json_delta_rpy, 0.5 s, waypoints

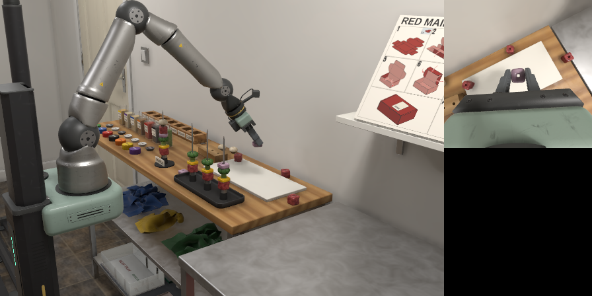R 619 -123 1040, 53 -21 -82, -39 -92 -1, 31. Base. Camera -402 -1340 1532, 55 77 -31, 81 -58 0

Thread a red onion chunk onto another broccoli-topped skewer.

{"arm": {"position": {"x": -60.7, "y": 46.0, "z": 48.4}, "rotation": {"roll": -0.3, "pitch": 0.5, "yaw": -23.7}, "grip": 0.26}}
